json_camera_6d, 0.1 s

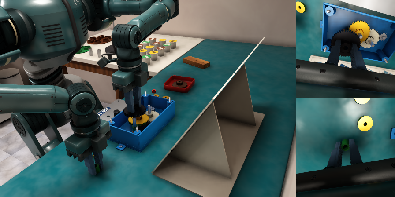R -140 182 659, 6 87 49, 54 -44 72, 17. L -42 21 742, 7 87 49, 54 -44 71, 24. Base. Camera 487, -7 -87 -49
{"right": {"position": [-0.140, 0.182, 0.659], "rotation": [-0.840, -0.222, 0.496, 0.540, -0.443, 0.716], "gripper": 0.017}, "left": {"position": [-0.042, 0.021, 0.742], "rotation": [-0.837, -0.217, 0.503, 0.544, -0.442, 0.714], "gripper": 0.024}, "base": [0.000, 0.000, 0.000]}

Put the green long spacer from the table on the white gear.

{"right": {"position": [-0.140, 0.182, 0.659], "rotation": [-0.839, -0.221, 0.497, 0.540, -0.443, 0.716], "gripper": 0.013}, "left": {"position": [-0.046, 0.033, 0.743], "rotation": [-0.837, -0.215, 0.503, 0.543, -0.441, 0.714], "gripper": 0.016}, "base": [0.000, 0.000, 0.000]}
